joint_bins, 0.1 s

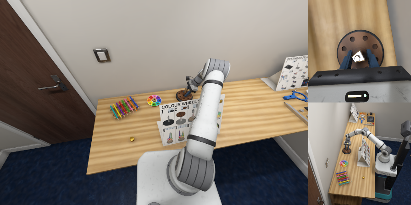R joints 24 63 71 26 61 49, 666 -178 47, -1 43 -90, 100 2 0, 37. Torso joints 560. Base. Camera -1 145 784, 62 -4 -78, -7 -100 0

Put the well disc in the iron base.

128 128 128 128 128 128 126 128 128 128 128
